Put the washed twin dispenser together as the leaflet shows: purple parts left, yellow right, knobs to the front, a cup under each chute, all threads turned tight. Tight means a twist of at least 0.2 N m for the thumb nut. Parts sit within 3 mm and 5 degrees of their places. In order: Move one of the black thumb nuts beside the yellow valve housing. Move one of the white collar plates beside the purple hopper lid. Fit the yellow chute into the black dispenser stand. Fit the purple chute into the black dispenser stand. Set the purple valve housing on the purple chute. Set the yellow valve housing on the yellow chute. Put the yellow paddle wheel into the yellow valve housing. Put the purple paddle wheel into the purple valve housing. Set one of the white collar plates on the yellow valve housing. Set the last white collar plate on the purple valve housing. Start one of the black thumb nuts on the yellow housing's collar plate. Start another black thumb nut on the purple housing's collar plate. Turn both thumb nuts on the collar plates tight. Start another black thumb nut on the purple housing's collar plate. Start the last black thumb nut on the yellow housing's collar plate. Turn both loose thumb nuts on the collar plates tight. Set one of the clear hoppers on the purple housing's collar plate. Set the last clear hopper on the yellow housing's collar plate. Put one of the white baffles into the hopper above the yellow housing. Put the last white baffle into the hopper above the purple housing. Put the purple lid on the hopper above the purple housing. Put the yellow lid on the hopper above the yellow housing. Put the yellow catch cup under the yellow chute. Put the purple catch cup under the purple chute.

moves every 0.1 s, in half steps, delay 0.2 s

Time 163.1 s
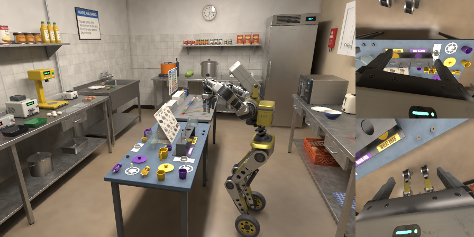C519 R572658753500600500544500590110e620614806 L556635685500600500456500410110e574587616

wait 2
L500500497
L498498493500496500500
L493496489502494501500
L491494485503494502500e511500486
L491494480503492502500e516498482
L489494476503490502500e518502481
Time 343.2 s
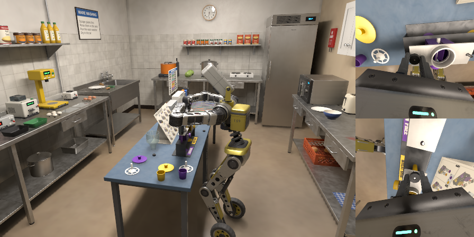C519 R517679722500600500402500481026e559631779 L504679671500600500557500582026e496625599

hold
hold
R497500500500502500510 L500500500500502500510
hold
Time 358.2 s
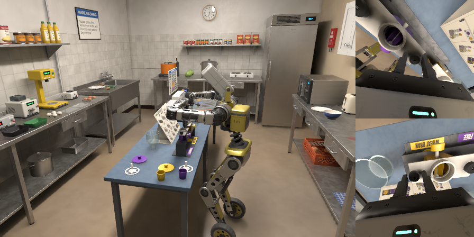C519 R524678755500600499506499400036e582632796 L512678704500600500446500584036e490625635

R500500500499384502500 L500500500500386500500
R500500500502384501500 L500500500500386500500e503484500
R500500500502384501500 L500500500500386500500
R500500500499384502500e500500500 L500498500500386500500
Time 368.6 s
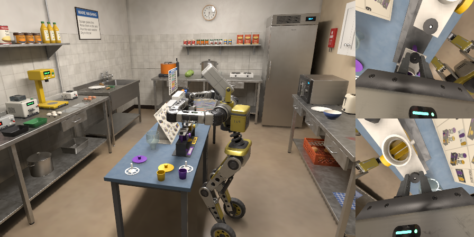C519 R524678755500600499406501533036e583631796 L512678703500600500599500515024e489629635

R499502502499384502500 L497500500500380500500e502488501
R498500499499384502500 L499500502498382499500
R500500500500386503500 L502500501498384499500
R500500500502386501500 L501502498500384500500
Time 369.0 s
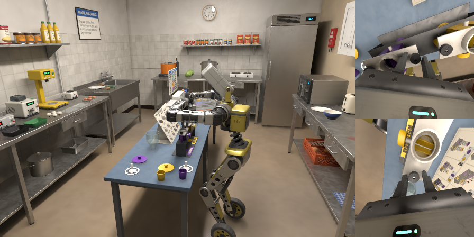C519 R524678755500600499414500449036e583632796 L512678704500600501551499586036e489628635

R500500500500384500500 L500500500500384500500e502490501
R500500500500384500500 L500500500498384499500
R500500500500384500500e500498500 L500500500498386499500
R500500500500384500500 L500500500500386500500
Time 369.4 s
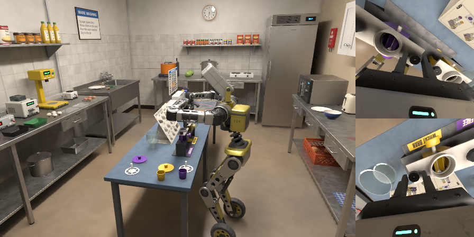C519 R524678755500600499484499401036e583633796 L512678704500600500467500594036e489626635

R500500500499386502500 L500500500500384500500e501488498
R500500500499386502500 L500500500500384500500
R500500500500384500500 L500500500500384500500
R500500500500384500500 L500500500498384499500
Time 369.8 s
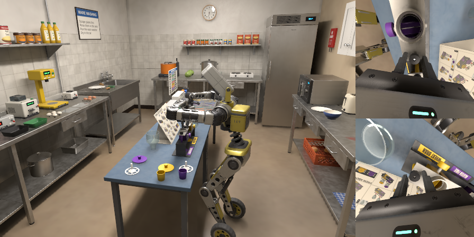C519 R524678755500600499565499424036e583633796 L512678704500600500406500535036e490624635

R500500500500386500500 L500500500498384499500e502488501
R500500500499386502500 L500500500500384500500
R500500500499384502500e502498501 L500500500500386500500
R500500500500384500500 L500500500500386500500
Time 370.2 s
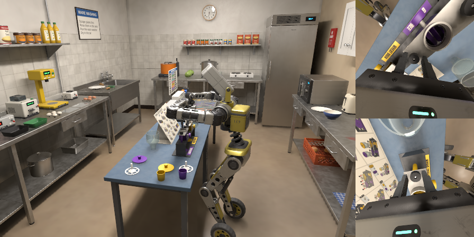C519 R524678755500600499599500512036e583634796 L512678704500600500419500441036e490622635

R500500500500384500500 L500500500500384500500e503484500
R500500500500384500500 L500500500500384500500
R500500500500386500500 L500498500500384500500
R500500500500386500500 L500500500500384500500
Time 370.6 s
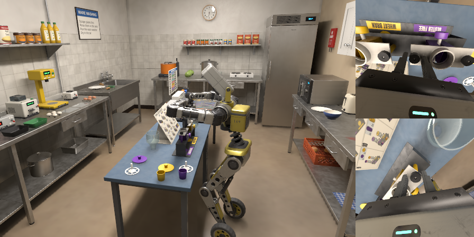C519 R524678755500600499563500578036e583634796 L512678704500600500483500402036e490620635

R500500500499384502500 L500500500500386500500e503486500
R500500500499400502464 L500500500500402500464
R500500500500482500500e500492503 L500500500501482498500
R500500500501568498500 L500500500501568498500
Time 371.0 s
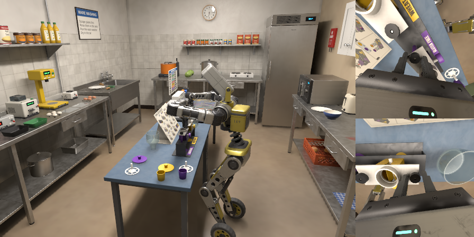C519 R524678755500600499482501598036e583635796 L512678704500600500563500422036e491617635

R500500500501608498500 L500500500500608500500
R500500500501616498500 L500500500502614501500e499508502
R500500497500616500500 L500500500502616501500
R500500497500616500500 L500500500502616501500
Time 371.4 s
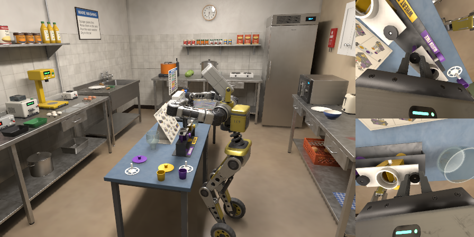C519 R524678755500600499529501596024e583633796 L512678704500600500520500402025e490620635

R500500497501616498500 L501500498500616500500
R498500496501616498500 L500500497500616500500e498508499
R498500496500614500500 L500500497500616500500
R497500495500614500500 L500500497500616500500
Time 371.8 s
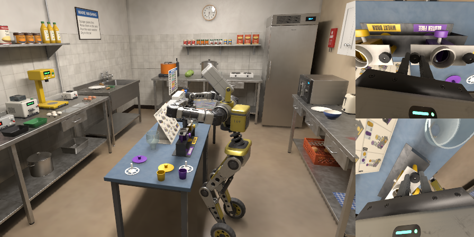C519 R524678755500600500592500538024e583633796 L512678704500600500438500422025e490622635

R497500495500616500500 L500500497500616500500e500506503
R497500495500616500500e497494500 L500500497500614500500
R494500495500616500500 L498500496500614500500
R494500495500616500500 L498500496500616500500
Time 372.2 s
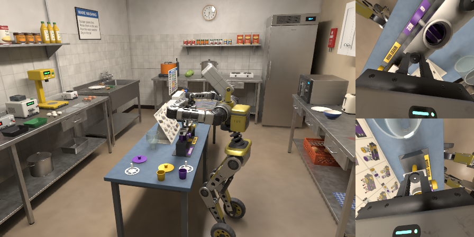C519 R525678755501600500589499454024e583633796 L512678704500600500400500498025e490624635

R492500497500614503500 L497500498502616501500
R492500497500614503500 L498500499502616501500
R491500498500616503500e498492499 L498500499502616501500e500504497
R491500498502616501500 L498500499502616501500
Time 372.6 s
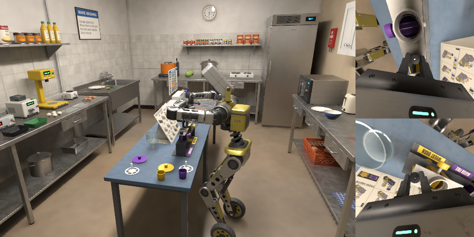C519 R525678755501600499522499402024e583633796 L512678704500600500434500575024e489627635

R491500498502616501500 L498500499502616501500
R492500501502616501500 L498500499502616501500
R492500501502616501500 L498500499502616501500e500502500
R493500502503616500500 L498500499502616501500
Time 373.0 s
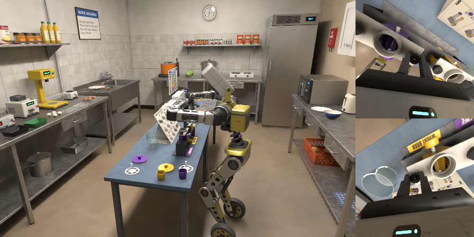C519 R525679754501600499439500421024e583632796 L512678704501600500516500599024e489628635

R493500502503616500500 L498500499502614501500
R493500502503616500500 L498500499500614500500
R495500503503616500500e498492499 L498500499500616500500e500502500
R496500502503608500500 L497500498502608501500
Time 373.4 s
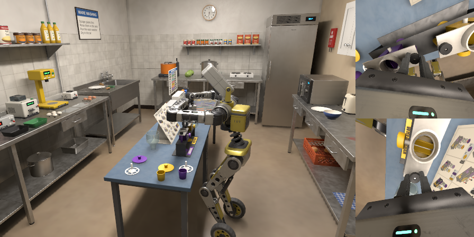C519 R525679754500600499400500496024e583632796 L512678704500600500586500552024e489630636

R498500503500568500500 L497500498500568500500
R498500503500524500500 L497500498500524500500
hold
hold
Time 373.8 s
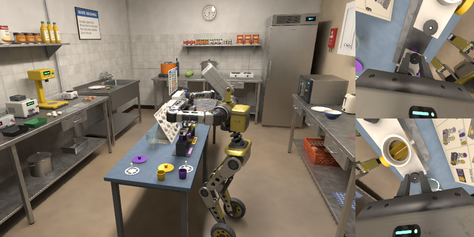C519 R524679754500600499417501555024e583631796 L512679704500600500600500491024e489630636

R500500500 L500500500500500500500
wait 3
R499500502500452500512 L498500499500450500512
R499500502502404501500 L497500498500400500500
R499500502502386501500 L498500499498384499500
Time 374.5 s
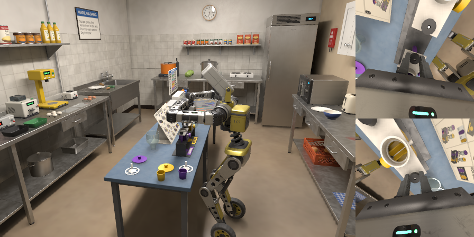C519 R524679754500600499414501552024e583631796 L512679704500600501600500495026e489630635

R500500500500384500500 L500500500498386499500e500490497
R500500500500384500500 L500500500500386500500
R500500500500384500500 L500500500500384500500
R500500500500384500500 L500500500500384500500
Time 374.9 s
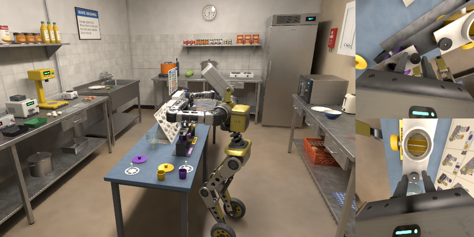C519 R524679755500600499405500470036e583632796 L512679704500600500569500573036e489629635

R500500500499384502500e500500503 L500500500498384499500e502488501
R500500500499384502500 L502500501498384499500
R500500500500386500500 L500500500500384500500
R500500500500386500500 L500500500500386500500
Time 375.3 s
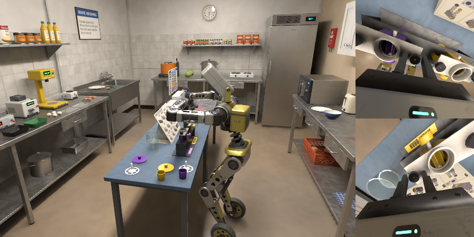C519 R524679755500600499473499404036e583633796 L512679704500600500477500597036e489627635

R500500500499384502500 L500500500500386500500e502490501
R499500502499384502500 L500500500500384500500
R499500502502384501500e500496500 L500500500500384500500
R500500500502384501500 L500500500498384499500
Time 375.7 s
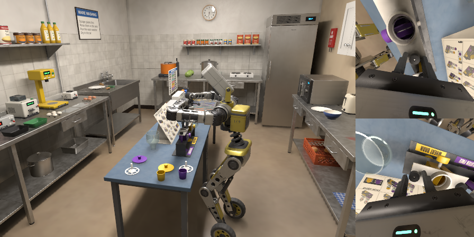C519 R524679755500600499547499412036e583634796 L512679704500600500416500555036e490626635

R501500498500384500500 L500500500498384499500
R500500500498386499500 L500500500500384500500e501490498
R498500499499386502500 L500500500500386500500
R500500500499384502500 L501500498501386498500e502486497
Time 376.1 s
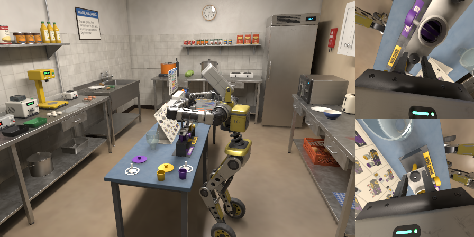C519 R524679755500600500598500480036e582634796 L512679704500600500405500470036e490624635

R500500500500384500500 L500500500500384500500
R500500500500384500500 L500500500500384500500
R500500500500384500500e500496500 L500500500500384500500
R502500501500384500500 L500500500500384500500
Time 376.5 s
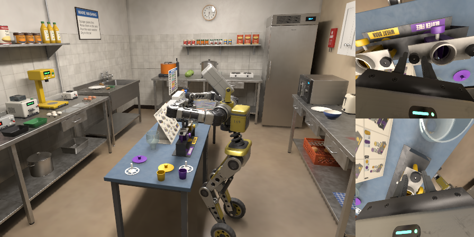C519 R524679755500600499578500562036e582635796 L512679704500600500462500408036e490622635

R500500500500386500500 L500500500501386498500
R500500500500386500500 L500500500501386498500e502488497
R500500500500400500464 L500500500498400499464
R500500500500476500500 L500500500500482500500
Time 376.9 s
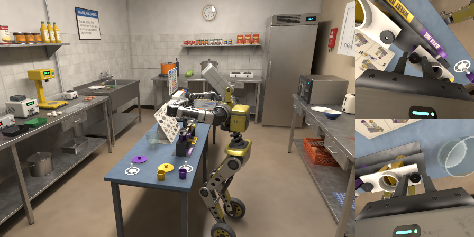C519 R524679755500600499503501600036e582634796 L512679704500600501546501411036e490619635

R500500500500560500500 L500500500500570500500
R500500500500600500500 L500500500500610500500e498506499
R500500500500606500500e502492501 L500500500502618501500
R500500497500606500500 L500500500502618501500
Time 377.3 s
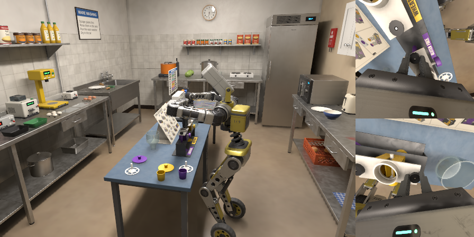C519 R524679755500600499514501599025e583635796 L512679704500600500530500405024e490620635

R500500497500606500500 L500500500500618500500
R500500497500606500500 L501500498500618500500
R500500497500604500500 L500500497502618501500
R498500496500604500500 L500500497502618501500e500506500
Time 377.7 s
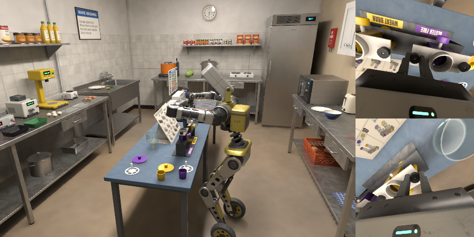C519 R524679755500600500575500566025e583634796 L512679704500600500454500411024e490623635

R498500496500606500500 L500500497500616500500
R498500496500606500500e497494500 L500500497500616500500
R497500495500606500500 L500500497500618500500
R495500496500606500500 L498500496500618500500
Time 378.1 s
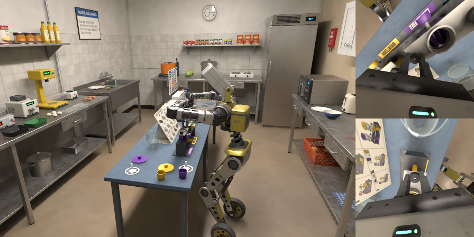C519 R525679755500600500600500492024e583633796 L512679704500600500402500479024e490625635

R495500496499606502500 L498500496500618500500e500506500
R495500496499606502500 L497500498500618500500
R494500498499606502500 L497500498500618500500
R492500497499606502500e500492500 L497500498502616501500e500504497
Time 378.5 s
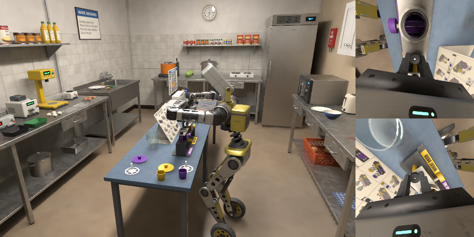C519 R525679755501600500556499417024e583633796 L512679704500600500430500572024e489627635

R492500497500606500500 L497500498502616501500
R494500498502606501500 L497500498502618501500
R493500499502606501500 L496498499502618501500
R493500499502606501500 L496498499502618501500e500502500
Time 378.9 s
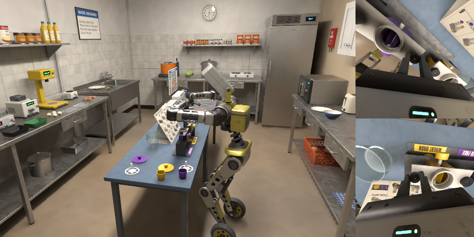C519 R525679755501600499490499401024e583632796 L513679704500600500500500600024e489628635

R493500499502608501500 L496498499502618501500
R494500501500608500500 L496498499502618501500
R497500498500600500500 L497498500502610501500
R498500496500564500500 L498498499502570501500
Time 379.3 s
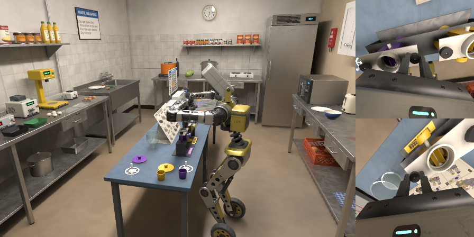C519 R525679755501600499416500446027e583632796 L512679704500600500584500555025e489630635

L498500499500528500500
L498500499
hold
hold
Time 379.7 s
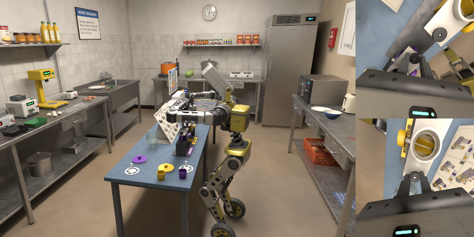C519 R525679755501600499404501471024e583632796 L512679704500600500597500526026e489631636

R497496498
R497492498500506500500
R497492498500540500500
R497492498500572503500
R496492499500556503500
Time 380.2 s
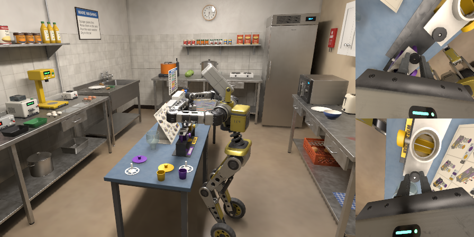C519 R525679755501600500401501483025e583632796 L512679704500600500597500526026e489631636

R496492499
hold
hold
R500500500500500500500
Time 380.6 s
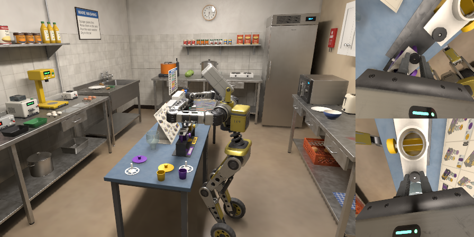C519 R525679755501600499400501507026e583632796 L512679704500600500597500526026e489631636

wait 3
R500500500500500500510 L498500499500500500510
hold
L498500499
R500500500
R498494499 L500492500
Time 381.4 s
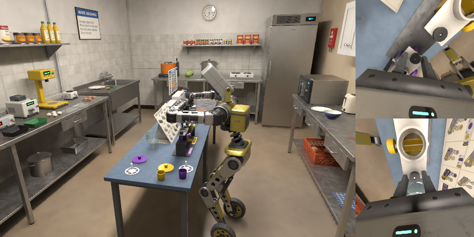C519 R525679755501600499400501507036e583632796 L512679704500600500597500526036e489631635

R497476500500502500500 L500474500
R496466505 L492462501500498500500
R498472516 L471462505500492500500
R496484538500496500500 L443472508500484500500
R493500563500494500500 L410486510500476500500
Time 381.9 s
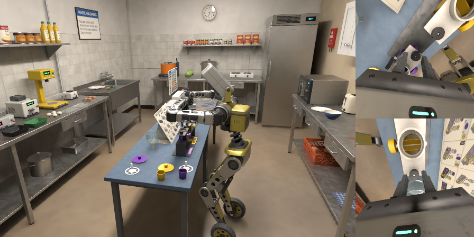C519 R524674755500600499400500508036e583630796 L510673704500600500596500527036e489628635

R490514584502492501500 L389498511500470500500
R488522595502492501500 L380510510500466500500e500498503
R487524594500492500500 L380518507499464502500
R485522583500492500500 L380524507500466503500
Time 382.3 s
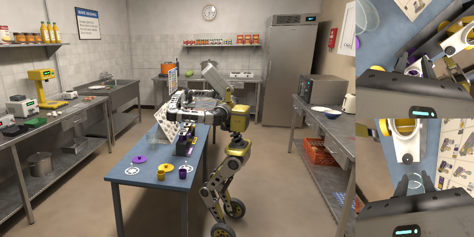C519 R522674770500600500400500503036e589631799 L490670706501600500589499545036e489627635

R486520566502494501500 L384528505502468501500
R491520544502496501500 L395532504500472500500
R495518522 L416532503499480502500
R498508509 L443528501500486503500
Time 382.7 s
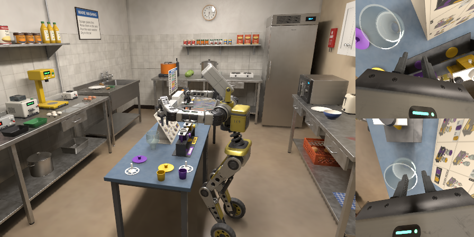C519 R519679787500600500400500498036e590633799 L464675707501600500575499566036e490630641

L466520501500492503500
L486510502
R500500500
hold
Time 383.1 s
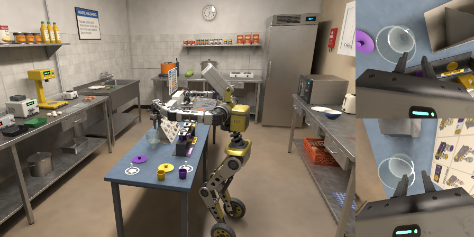C519 R519681789500600500400500497036e590634799 L453681707501600500569500573036e491631646

L500500500
hold
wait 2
R503514500 L502514501
R504528501500498500500 L500528503500498500500
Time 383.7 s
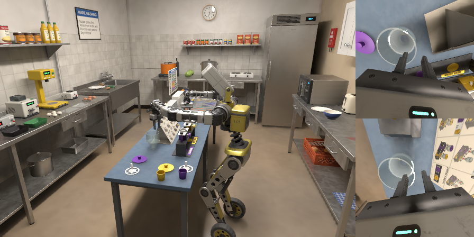C519 R519681789500600500400500497036e590634799 L453681707500600500569500573036e491631645

R504540501 L500540503
R503544500 L502544501
R500538500 L500540500e500512500
R500530500 L500530500
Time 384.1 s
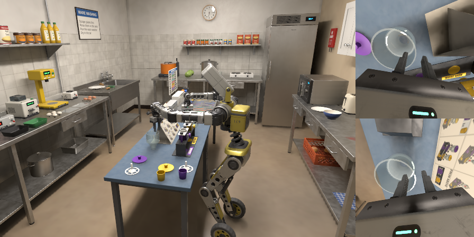C519 R520689789500600500400500496036e591637800 L454689707500600500568500573036e491635646

R500516500 L500514500
L500506500
hold
R500500500500500500464 L500500500500500500464
